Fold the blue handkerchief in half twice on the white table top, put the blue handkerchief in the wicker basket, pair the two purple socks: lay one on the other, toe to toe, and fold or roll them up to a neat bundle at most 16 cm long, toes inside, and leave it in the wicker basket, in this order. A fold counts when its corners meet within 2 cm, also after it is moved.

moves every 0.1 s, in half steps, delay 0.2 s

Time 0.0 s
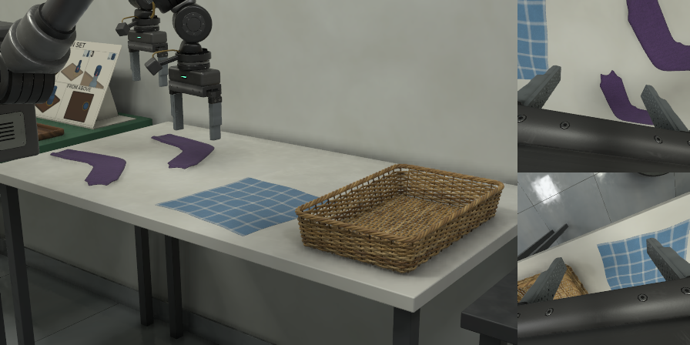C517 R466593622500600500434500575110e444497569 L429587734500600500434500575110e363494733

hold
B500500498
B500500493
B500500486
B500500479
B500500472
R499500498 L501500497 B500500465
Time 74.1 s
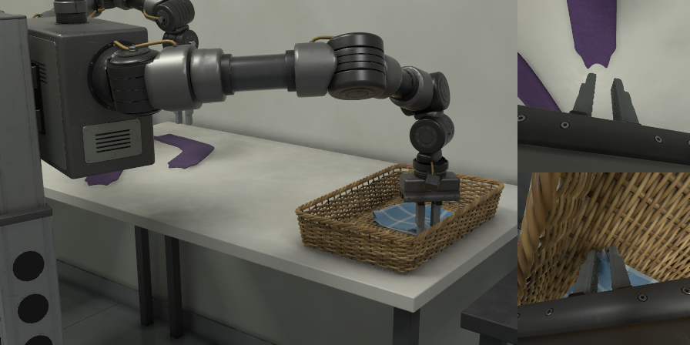C517 R582648615500600501400500494016e539554577 L447620761500600500586500449023e395529784

R497496499498500501512
R502490499
R504484498
R502470499
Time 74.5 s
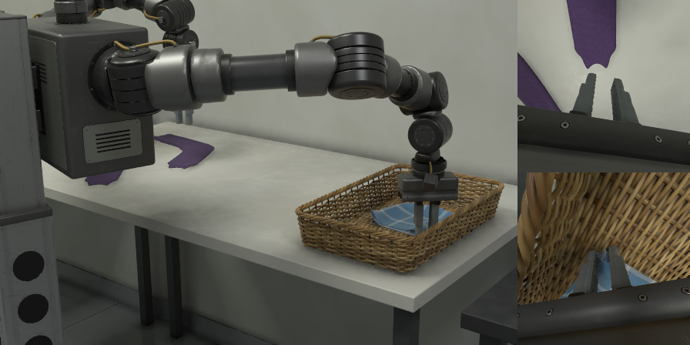C517 R581647615500600500400500494022e539554577 L448620761500600500586500449023e395529784

R500454500
R497434503
R493420503e491450491
R486410508e489444490
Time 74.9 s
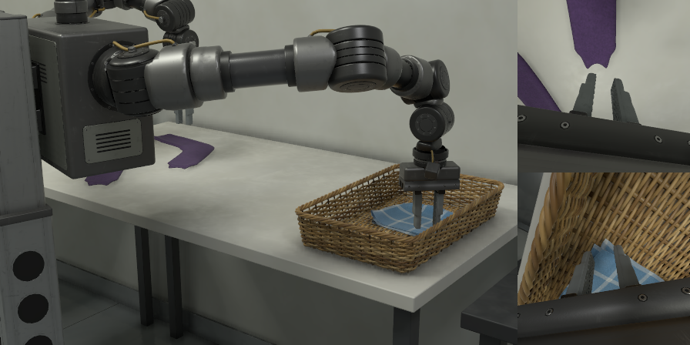C517 R581639615500600500400500495028e538549576 L448620761500600500586500449023e395529784

R483408510500502500512e488444492
R483424510e488448497
R488446507500500500500e488452503
R493472503
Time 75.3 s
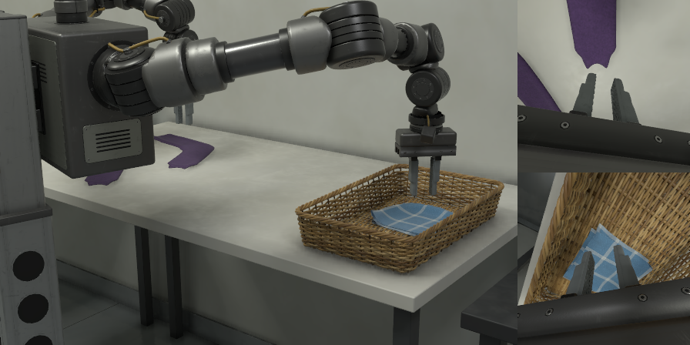C517 R579623616500600500400500495034e537540575 L447620761500600500586500449023e395529784

R498490501
hold
hold
hold
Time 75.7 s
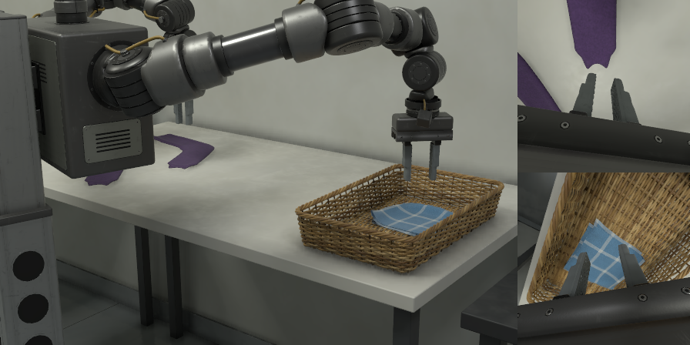C517 R577618617500600500400500495040e535534575 L447620761500600500586500449023e395529784

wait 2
R494500507500494500500 L504500505500496500500
R488500516498488501500 L509500511502492499500
R475500533497476499500 L511500515502490499500
R464500547496466500500 L512500517504490498500
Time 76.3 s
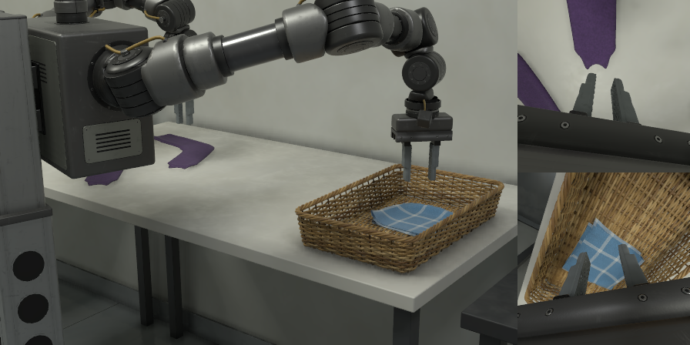C517 R577618618500600500400500491040e535534576 L448620762500600500587500451023e395529784

R448500565495452498500 L519498524504484498500
R437500580495440498500 L528498534505476498504
R430500590494432496500 L533498540507472497500
R427500593494430496500e493476573 L534500542507472497500
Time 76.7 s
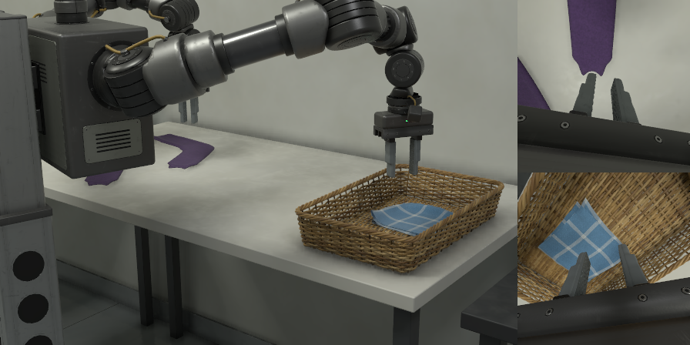C517 R569618628501600497406500466040e535533580 L451619766501600502591500459023e397529784

R427500593494432496500 L535498544507472497500
R429498592494432496500 L535498544508470499503
R429500592496430495500 L537498545510468498500
R431500592498432495500 L537498545510470498500
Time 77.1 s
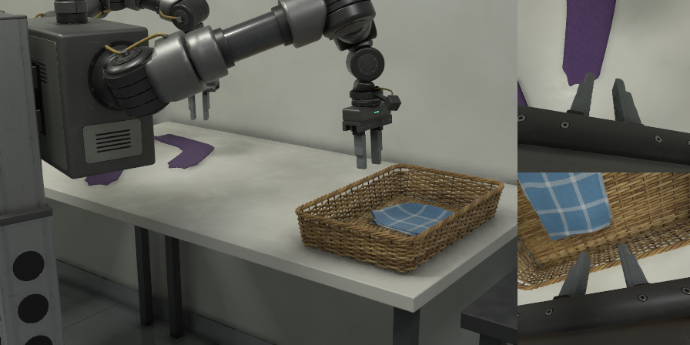C517 R554618647506600494432500426040e534528593 L458619775502600507598500478030e401530783

R429502592498432495500e476482580 L537498545508470499500e537498484
R428500595499432492500e471482583 L535498544508470499504
R429500597499430492500e468486582 L535498546509468500500
R430498594501432493500e466488576 L535498546509468500500
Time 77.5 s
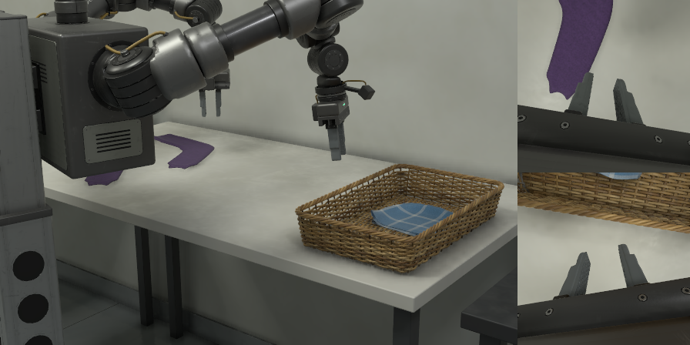C517 R540618666513599496475500403040e530525610 L466619784500599513600500500034e408530780

R429500597501432493500 L537496545509468500500
R429500597503432492500 L535498544510470502503
R428500595503432492500 L535498544510470502500
R426498596504430494500 L535498544510470502500
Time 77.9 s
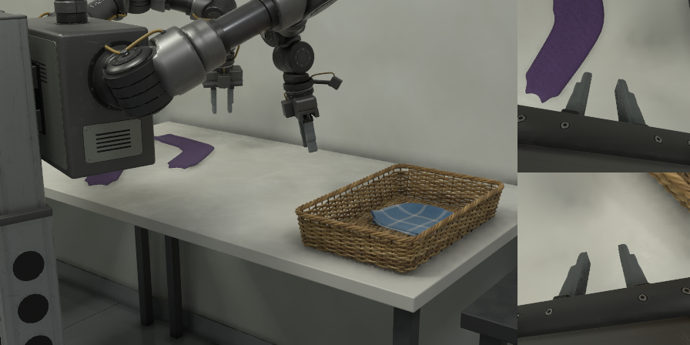C517 R526618685519598504522500403040e523523626 L473619793496598518598500522037e417531776

R425500598504430494500 L531498541508470503500
R426500596507432495500e456498559 L530498537507474501500
R427500593507434495500 L527498536505476502500
R431498587507438497500 L526498534506476504500
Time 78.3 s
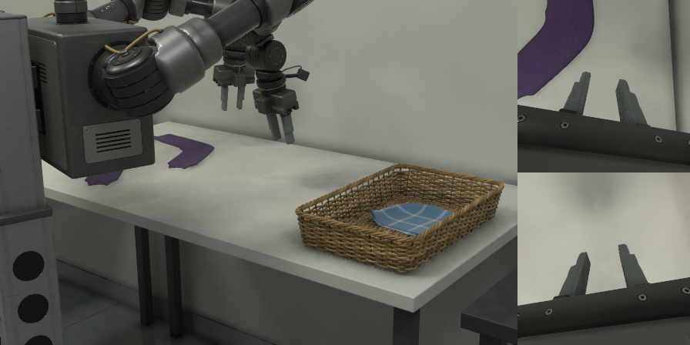C517 R511618705519597515565500424040e515523640 L480618801489597522591500541037e429535770

R448500566505454498500 L519498524505482502500
R470500542504470498500 L515498515504488500504
R480498524502480499500 L507498512503492501500
R483498516502486499500 L506498508503494501500
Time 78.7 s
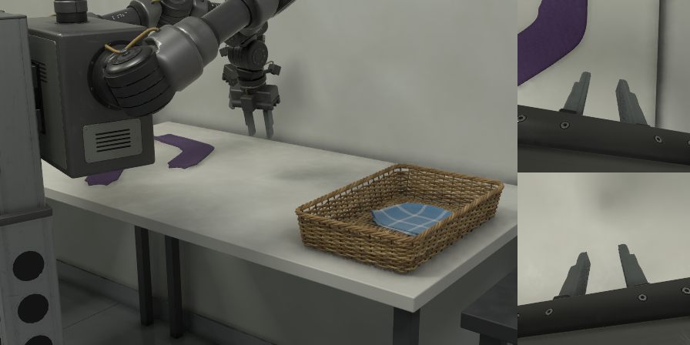C517 R499618720513596525589500454040e507523650 L484618807485596523584500554037e442542760

L507498506e515512485
R499500503
hold
hold
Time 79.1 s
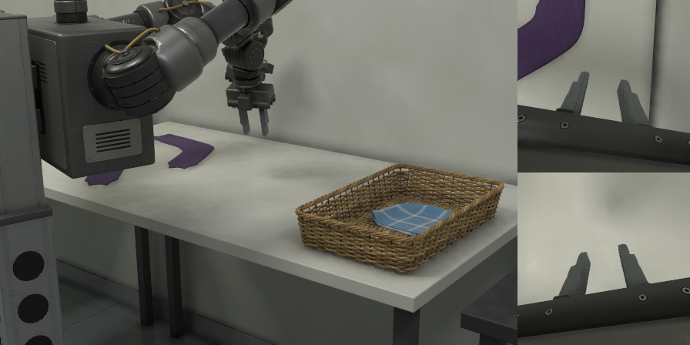C517 R496618723512596527592500461040e505524652 L485618809484596524582500557041e447547755

R500500500
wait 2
B499500498
B497500491
B493500480
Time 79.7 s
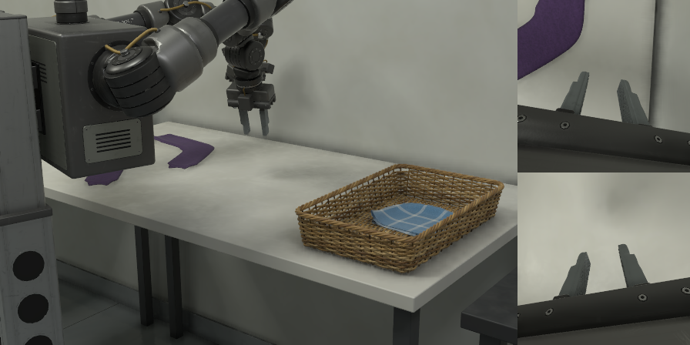C517 R497618723512596527592500461040e505524652 L486618809483596524582500557041e448547755

L500498496 B490500469
R502498495 B486501459
L502496495 B483501450
B480501442
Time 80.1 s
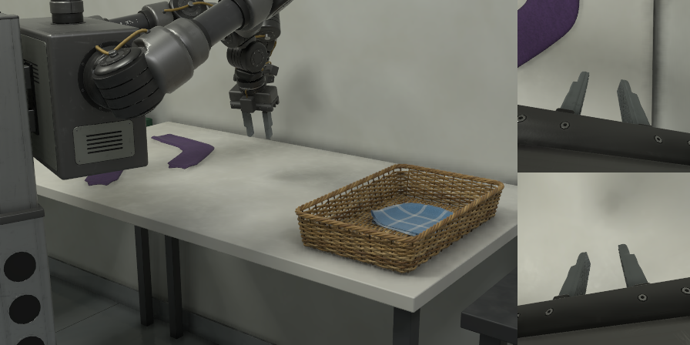C517 R499618715513596526589500455040e504524645 L494618801485596525586500552041e451547751

B478501435
R498498496 B476502428
L501498497 B473502423
B472502420
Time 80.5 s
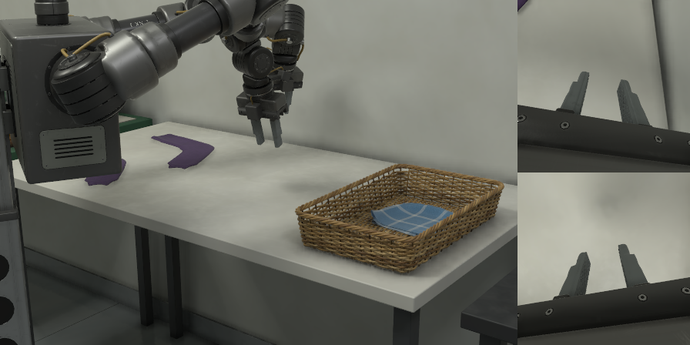C517 R505618692518596523580500441040e498524623 L514618777489596527593500536041e463547736

B471502418
B472502417
B472502418
B472502419
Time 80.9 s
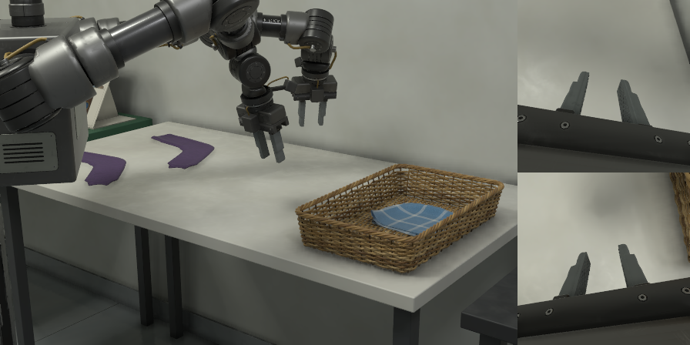C517 R505618658523596519564500423040e482524594 L534618739496596529599500513041e475547712

R500500500 B473502422
B475502426
B477502432
B479502439
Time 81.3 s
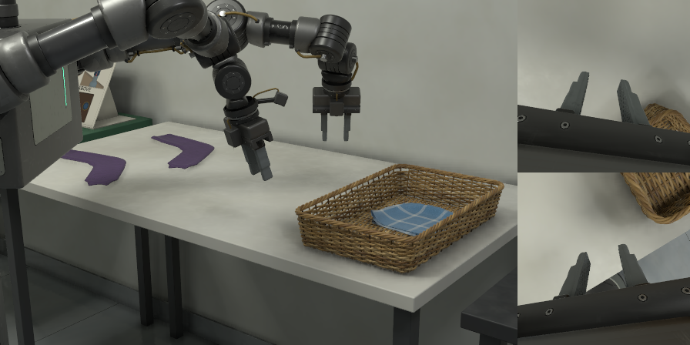C517 R497618627526596513545500411040e460524569 L545618699503596529599500490041e481547685

L502502504 B481501447
R500500504 B485501456
L500500504 B488501466
B491501475
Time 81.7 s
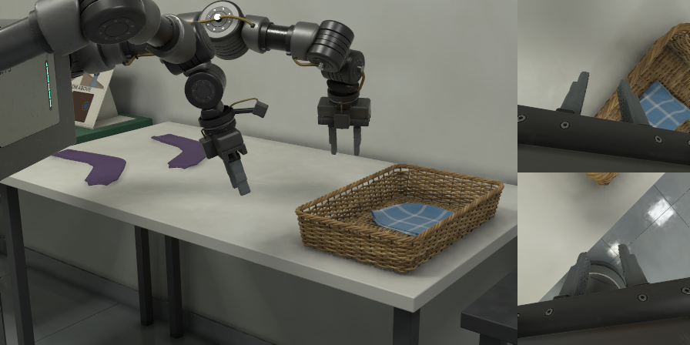C517 R487618605528596508529500404040e440524554 L546618668508596528596500473041e481547664

L502502504 B495501485
R502500504 L500502504 B497501496
B490501511
B477500527
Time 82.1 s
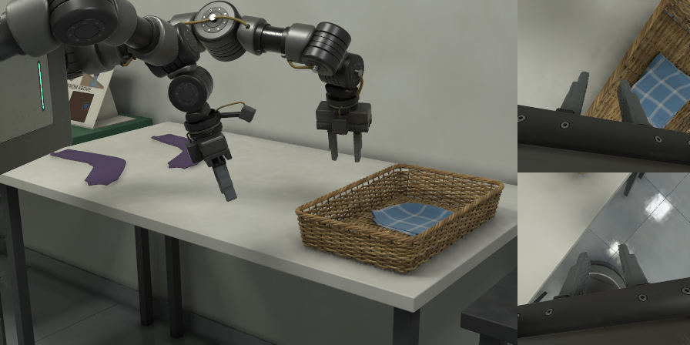C517 R482618598529596507523500403040e430524549 L545618658510596528594500467041e480546657

L493496505 B463499546
R489492509 L490490511 B453498561
B444497570
L488494507 B438496576
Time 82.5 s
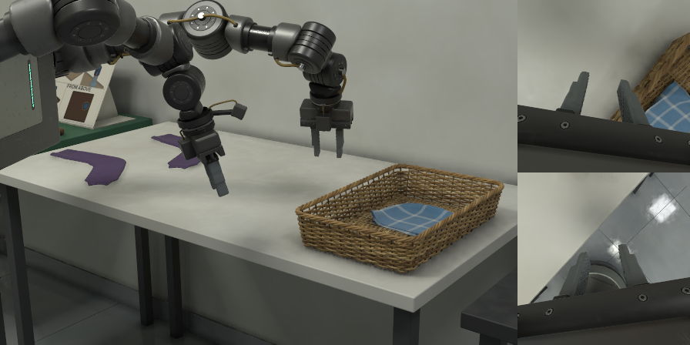C517 R476619612527596509530501405040e427524557 L534619677507596529597501475041e470546668

R496498500 B437496577
B439496575
B444496569
B452497559
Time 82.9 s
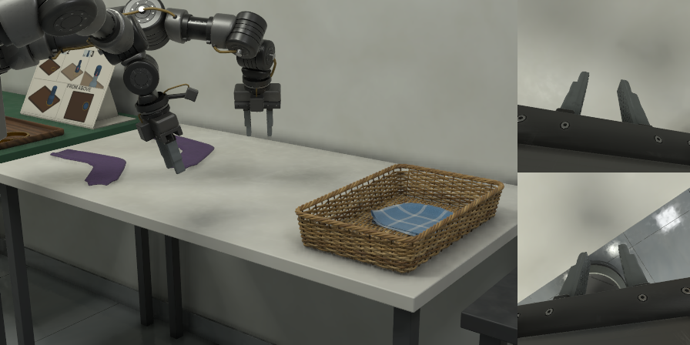C517 R450618647526596514550499413040e416524581 L493617722502596529600500495041e436546699

B463497545
R502500495 L502500495 B475498529
L508502492 B490499513
R510504493 L509504491 B503499506
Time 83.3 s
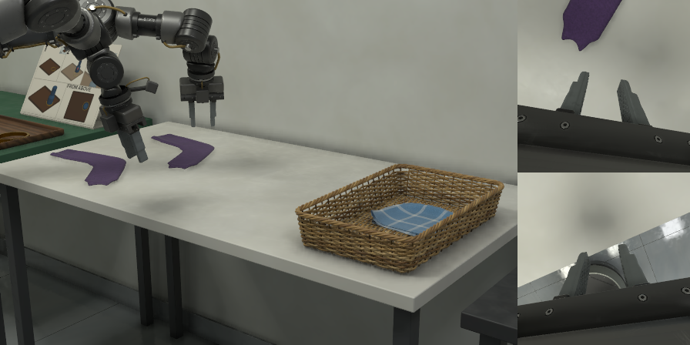C517 R428618669523596518563499422040e403524599 L458617749497596529599499511041e403546719

B514499515
B524499531
R499500507 L499502507 B533500547
L498502510 B540501560
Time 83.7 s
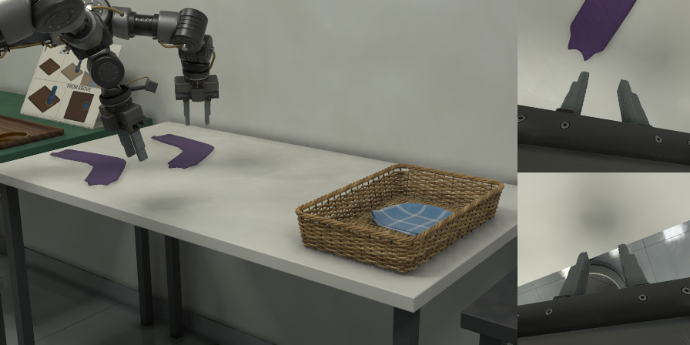C517 R430618672522596519565500424040e404524603 L457618753496596529599500515041e399546722

B546502568
R502502504 B552503573
L500500500 B556503579
L499502503500498500500 B556504580
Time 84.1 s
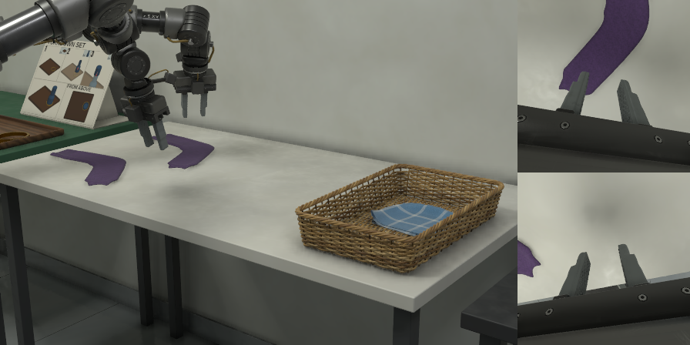C517 R438618698519596523577500437040e423524623 L452618783491596528595500531041e400546740

R498500501500498500500 L497502503 B557504582
B556504580
R498498501500500500500 B551503572
B545503565
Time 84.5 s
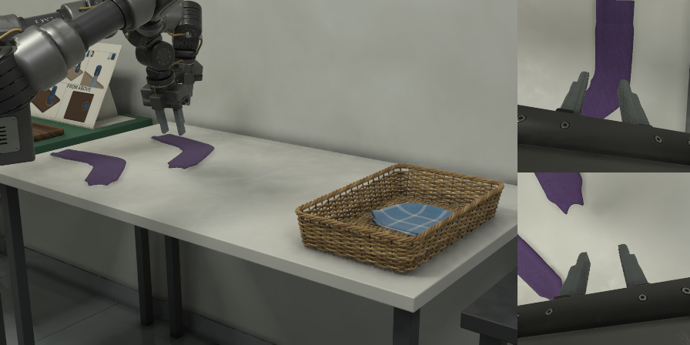C517 R444618734513596526590500456040e446524657 L437618820485596525585500553041e397546766

B539502556
L498496496 B531502545
R499500498 B521501530
R500498496 L500496496 B512501517
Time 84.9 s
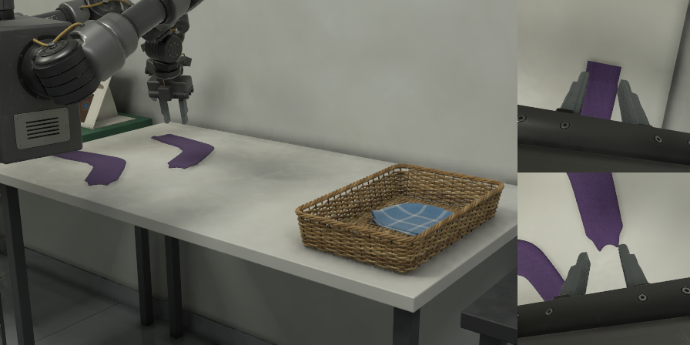C517 R442618762508596528596500473040e459524688 L421618845481596522574500567041e390546786

R501496493 L503494492500502500500
hold
hold
R500500500
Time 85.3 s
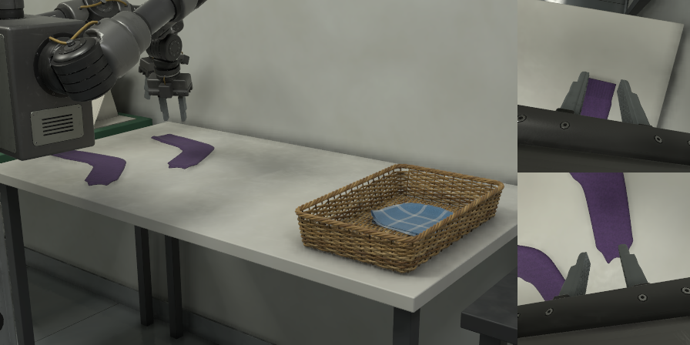C517 R441618768507596528597500477040e461524699 L416618851480596521572500570041e387546791

hold
hold
hold
hold
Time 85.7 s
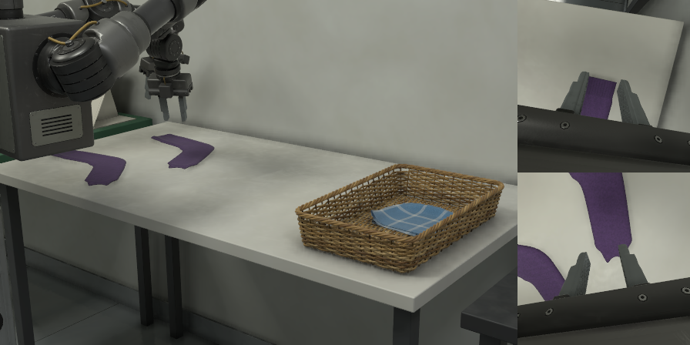C517 R441618768507596528597500477040e462524698 L417618850480596521572500569041e388547791

B500500500
Le507510495
Le510518493
R502504499 L504506498
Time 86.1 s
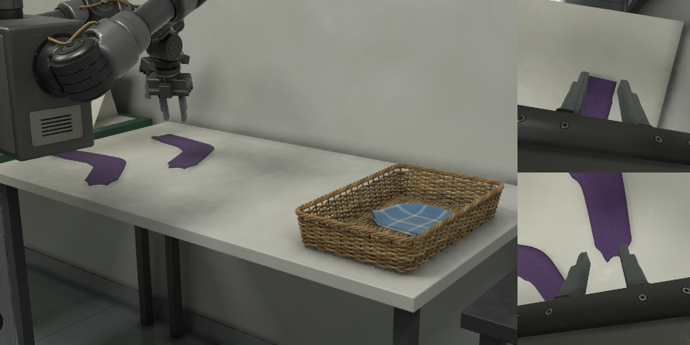C517 R441618768507596529597500477040e462524698 L417618850480596521572500569041e388547791

R503520497496500502500 L508520492
R506544493492502501500 L516542486500502500500e504518498
R509572490488502503500 L529568481e507522497
R512588488486504504500 L536588478500504500500e516540486
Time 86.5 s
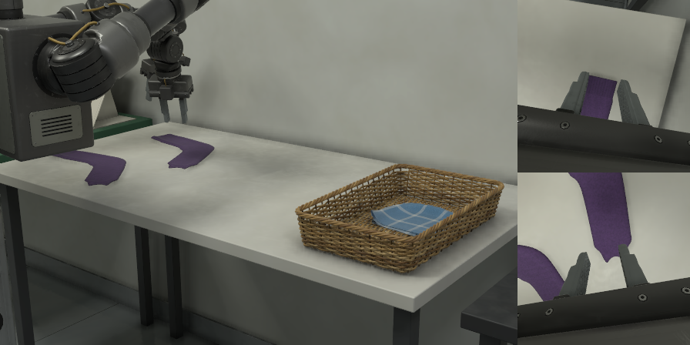C517 R442621767506596527597500477040e462525698 L418620849480596521572500569041e390550790

R514594487486504504500 L535596476
R512588488488502503500 L532588477
R506576493492502501500 L517574484502502499500
R501558497 L507558490e508550488
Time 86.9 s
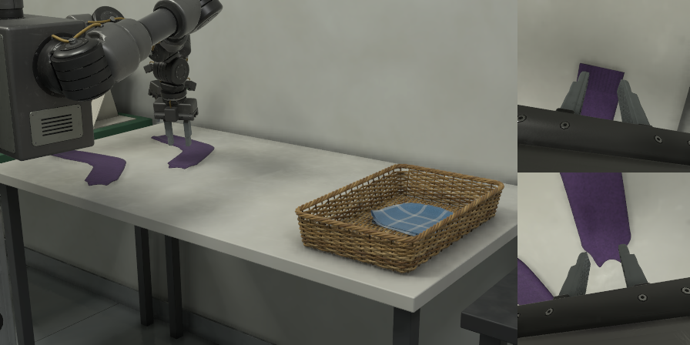C517 R444638765505598518597500474040e462536703 L424638845480596521573500568041e393558788

R497540499e504542505 L499538498e506542489
R499524498e509534500 L498524501e506534489
R502512499 L501510502
R502504499
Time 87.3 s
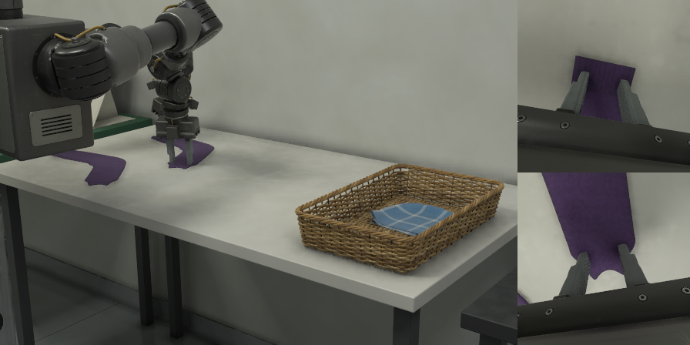C517 R444649764504599515596500474040e462547706 L425648843480596522574500567041e395569784

hold
hold
hold
R501504497500500500460 L501502502500500500490
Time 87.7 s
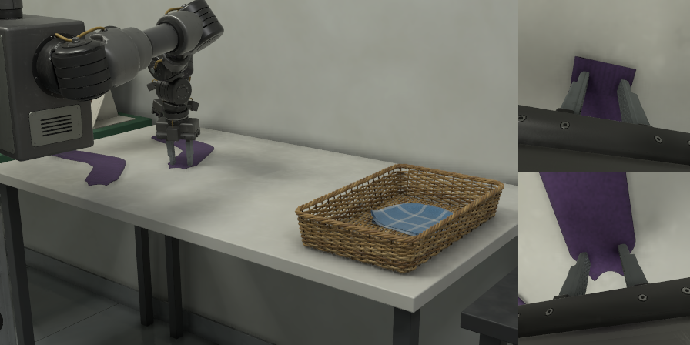C517 R444649764504599516596500474040e463549705 L425649843481596522574500567041e396571784

L501502502500500500490
L500504500500500500490e496492506
R499504498 L499504498500500500490e491486510
L499504498500500500490
L499504498498500501490
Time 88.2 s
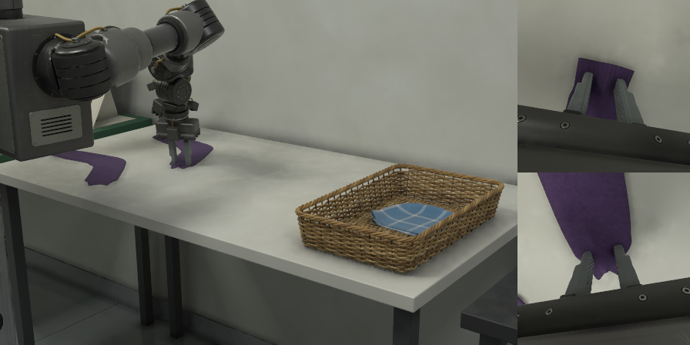C517 R444649764504599516596500474022e463549705 L425649843480596522574500567031e396570784

L502504499498500501490
L502504499498500501491
L500504500500500500495
R500502500 L500502500
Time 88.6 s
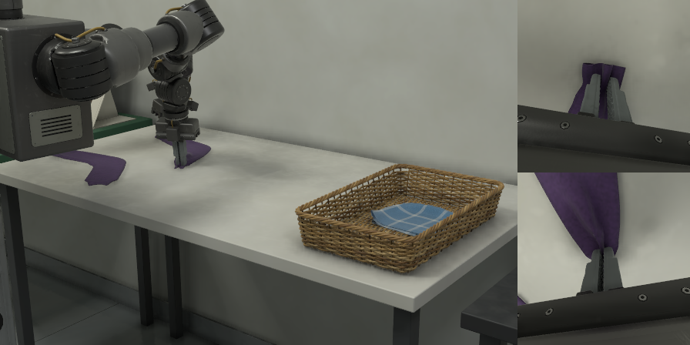C517 R444649764504599516596500474003e463549705 L425649843480596522574500567011e395570784

R501486502 L501486502
R501468502 L500466504
R497446499498498501500 L493446503e483444521
R490434491499498503500 L484434494499498498500e466424537
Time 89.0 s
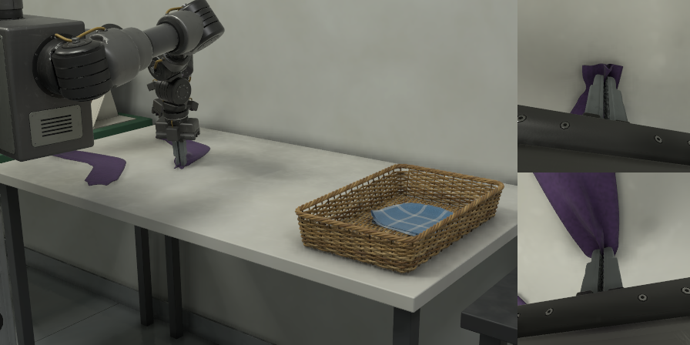C517 R444649764504599515596500474003e463548705 L426648843480596522574500567004e395569784

R481424487500496504500 L474424485497496497500e446404550
R475420483500496504500 L468420481e433404551
R474420481498496505500 L464418479497498497500e431412546
R477424482498496505500 L467422480497496497500e440416528
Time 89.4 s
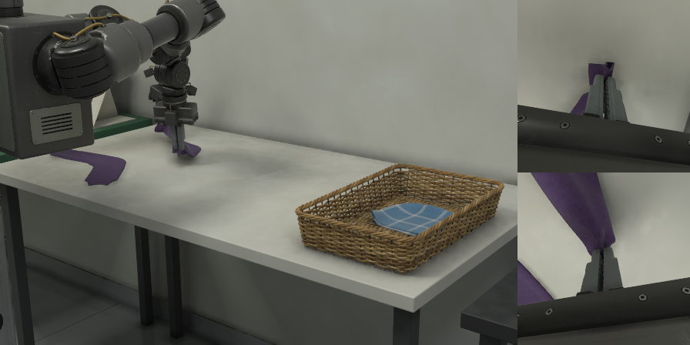C517 R443636763503599515597501475003e464539703 L423636842481596521573500568004e389555791

R481442487 L470440482
R487460490499498503500 L481460487497498499500
R494480496 L490480493
R499494498 L497494499
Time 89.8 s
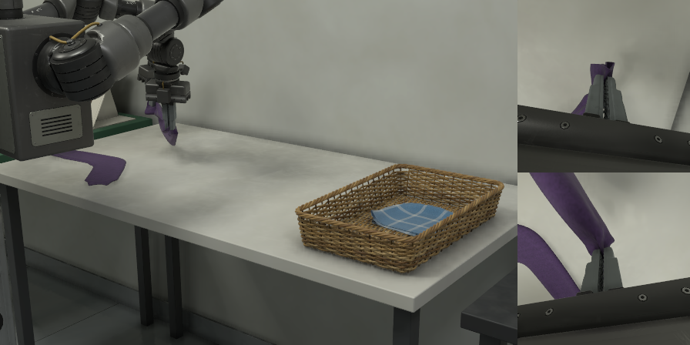C517 R438621760499599515597504477003e464529698 L416621838482597519572499570004e377538798

hold
hold
hold
hold
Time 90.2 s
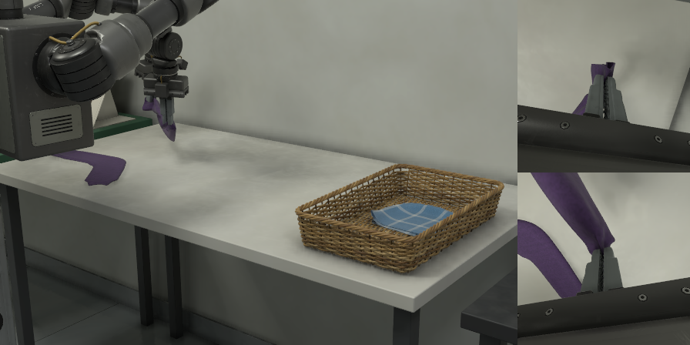C517 R437619759499599514597505478003e464527698 L415619838483597518572500570004e375536799

hold
hold
hold
hold
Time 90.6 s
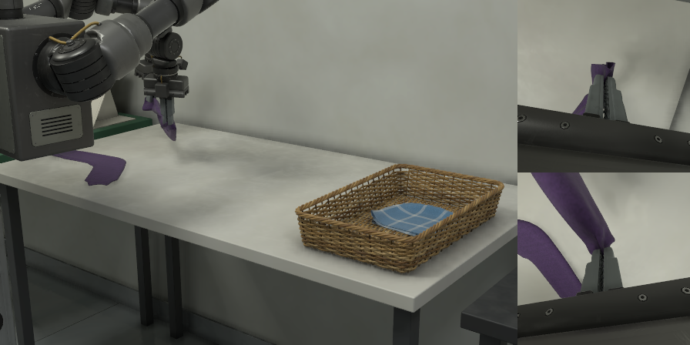C517 R437619759499599514597505478003e464527698 L415619838483597518572500570004e375536799

hold
hold
R490500491499496503500 L483500490497496499500e475484509
R478500484497492508500 L464502479496494495500e449472523
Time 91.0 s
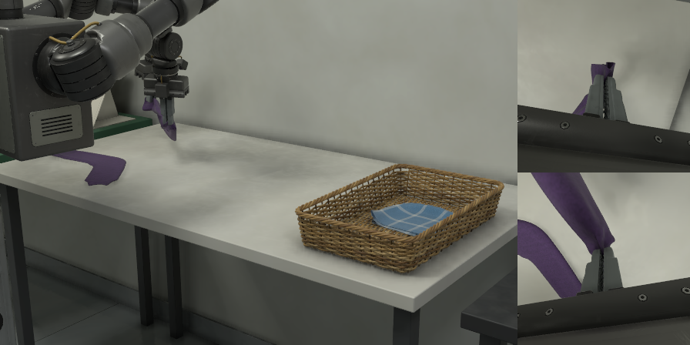C517 R437619759499599514597505478003e464527698 L415619838483597518572500570004e375536799

R460502469495488513500 L434504459492490492500e406464539
R445504461495486518500 L412504445491488489500e378474550
R439504455494484520500 L401504439487484486500e358486550
R438504453494482520500 L398504438487484486500e355498542
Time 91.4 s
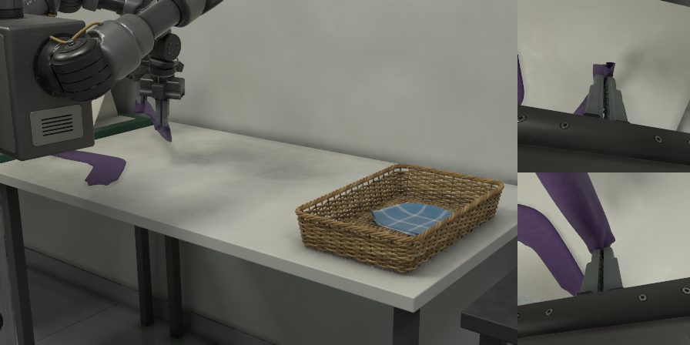C517 R432619755492599512598510483003e466527697 L406620832485598514568500573004e365532803

R440504452492482521500 L397506436487484486500e355510533
R442508453492484521500 L402510436487484486500e359516523
R447528458493486518500 L411532443490486487500
R452554465495490513500 L425556454491490491500
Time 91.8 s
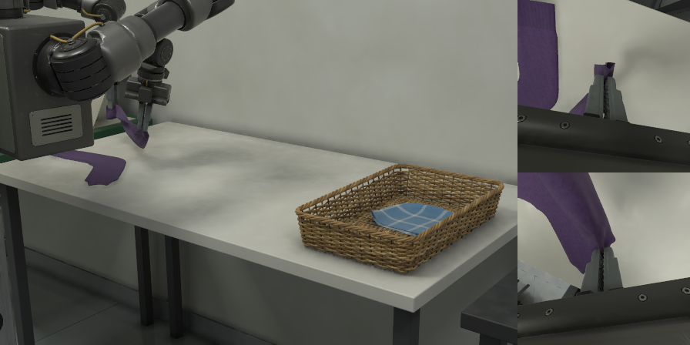C517 R419620746477597505597523494003e470530695 L386621819494600505560499580004e337530811

R456574469497494508500 L441574465
R457580471 L448580471497498499500
R450570470 L448572471
R444558468500500500500 L443558466
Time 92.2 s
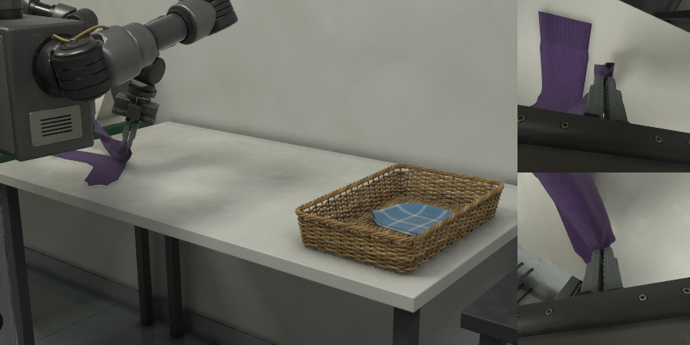C517 R409632738469595500595531499003e472539697 L372632811500600500555500584004e317539814

R444546468e476536526 L446546467
R453538473e477528521 L453538473
R464532479 L464532479
R475526483500500500537 L474524485500500500536
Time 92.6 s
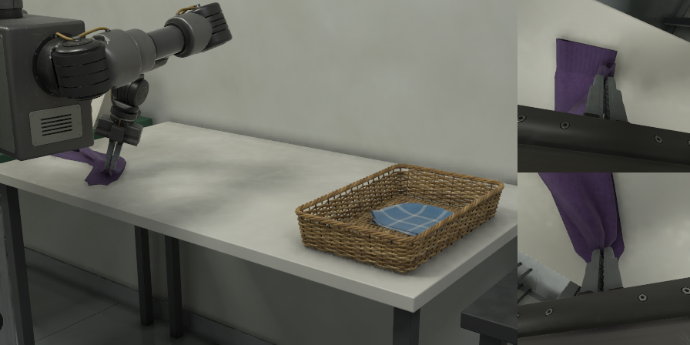C517 R399643732469595500595531499003e468550702 L361644804500600500555500584004e309547815

R487506490 L485510491
R496490495
R500486500
R500494500
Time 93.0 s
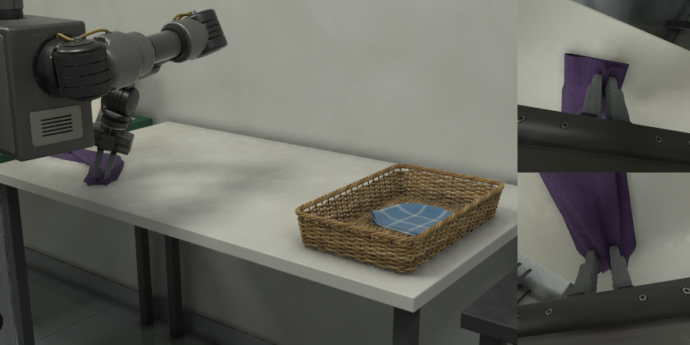C517 R394647730469595501595531499025e465553704 L356648802500600500555500584015e304551814

hold
hold
hold
hold
hold
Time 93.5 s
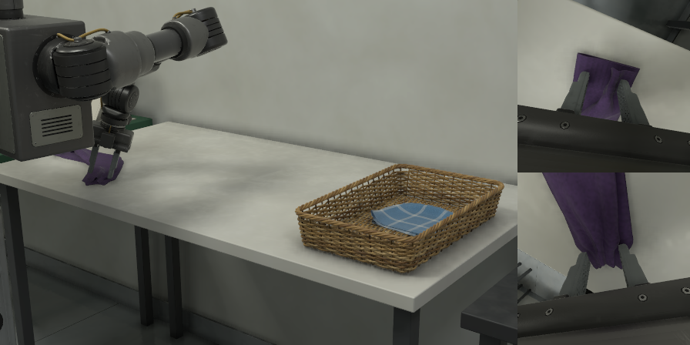C517 R394645730469595501595531499040e465552704 L356648802500600500555500584040e304551814

R502486499 L502476499
R504472498 L505452496500502500500
R508460499 L518432486500520500500
R512458497499500498500 L530428474500542500505
R522454495500500496500 L542442466500562500500
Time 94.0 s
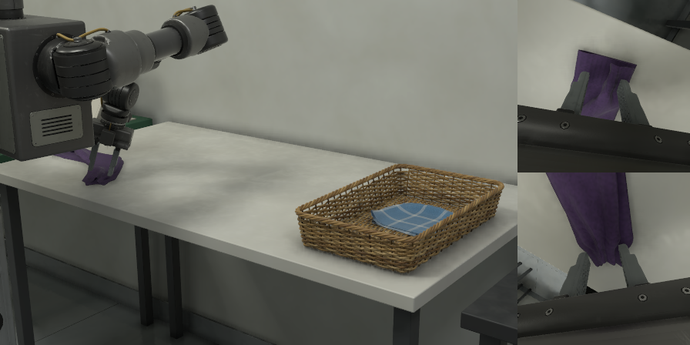C517 R394643730469595500595531499040e466550704 L357643802500600500555500583040e303548814

R532452493499500494500 L547464462499572503500e561466504
R543454490499500492500 L550480460498576501500e569468502
R552462488500500489500 L550486460500578500505
R557472486501500488500 L548486461500578500500
